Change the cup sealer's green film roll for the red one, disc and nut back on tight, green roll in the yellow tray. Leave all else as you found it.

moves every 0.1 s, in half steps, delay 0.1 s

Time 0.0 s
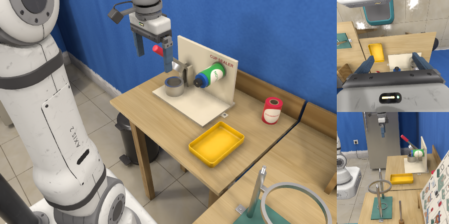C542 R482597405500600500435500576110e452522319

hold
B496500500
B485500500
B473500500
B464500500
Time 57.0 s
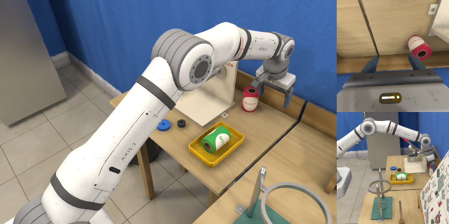C542 R579651425520596518433500574087e500567357

R475498533510446497500
R467498540512430494500
R464496543515424494500
R463496542515426494500
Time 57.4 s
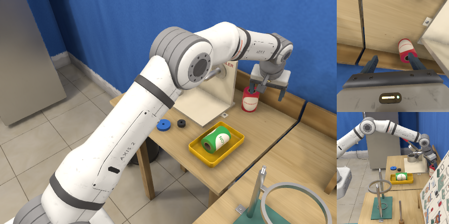C542 R574651432513594532409498541087e500566357

R466496537512432494500
R474498528508448496500
R483498519507466498500
R493502510503484500500
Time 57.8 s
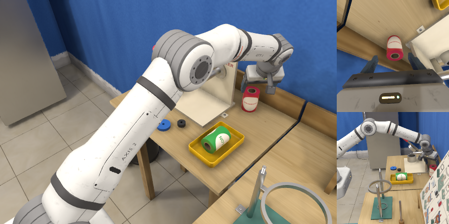C542 R568650439500591541400500499087e500568358

R498502503
R499502502500498500500
hold
hold
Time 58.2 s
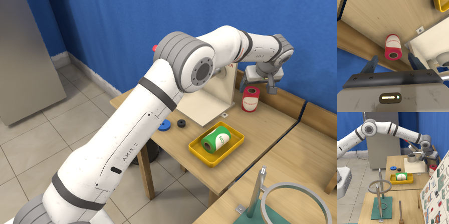C542 R567651440498591542400500494087e501569358

R499512504500502500492
R499524512
R498540519500500500500
R499548522
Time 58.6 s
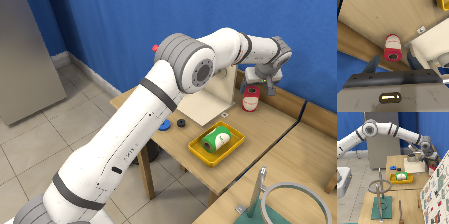C542 R567654441498591542400500495079e501570359

R497546520
R497538518
R499522512
R501510506
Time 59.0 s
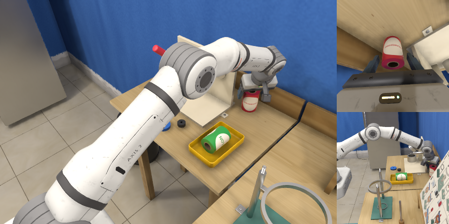C542 R566663445498591542400500495079e503577363

R500502500
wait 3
R500500500500500500474
hold
hold
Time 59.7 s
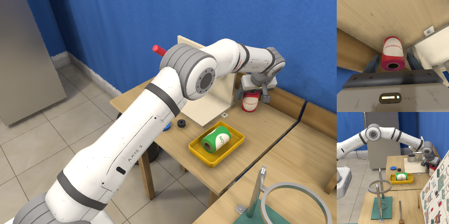C542 R566664446498591542400500495079e503578363

hold
hold
hold
hold
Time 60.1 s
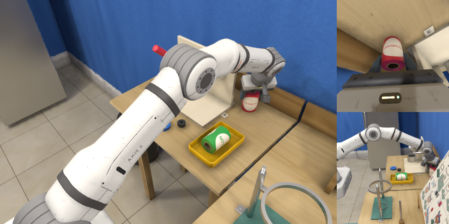C542 R566664446498591542400500495057e503578363

R500498500500500500494
R501492498
R501478498
R501456488502500494500
R499434474504498488500
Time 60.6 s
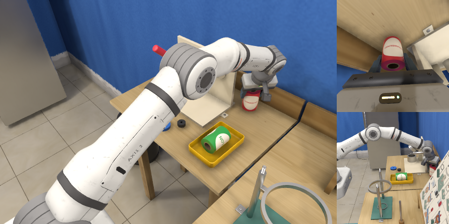C542 R567661446498591542400500495057e503577363

R488420460504490478500
R466422452504478465500
R442438451502468451500
R426452451498460440500
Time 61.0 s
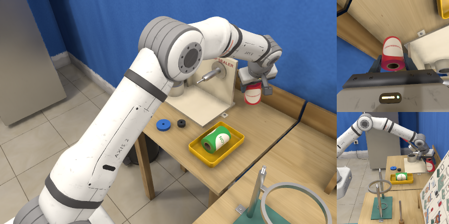C542 R562647437511588546403520485057e495560356

R417464454494456435500
R410474459491452433500
R405482463488450430500
R405486466485448431500
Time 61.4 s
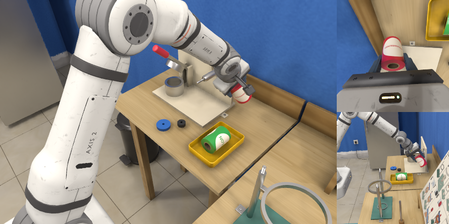C542 R545640428536579550432559456057e476540345

R405490470482450431500
R403494472481450430500
R404496474479452429500
R403498479479450429500
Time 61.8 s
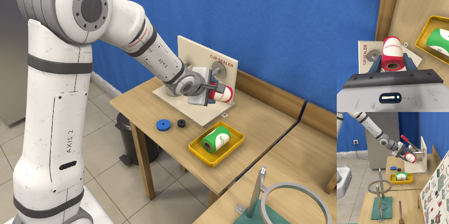C542 R525638422553563557488572432057e461532339

R399500484479452429500
R394504490479452431500
R410508506484460442500
R441512531490470460500
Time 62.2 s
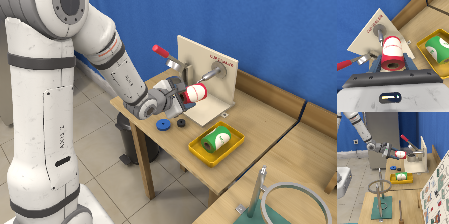C542 R504639419558544568545553428057e453530339

R480512545494484478500
R511506541499494492500
R522500524
R516498512
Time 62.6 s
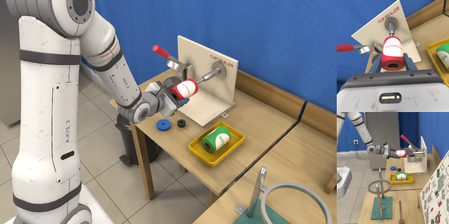C542 R501641427557538573559543432057e454534348

R506498505
R502498501
hold
hold
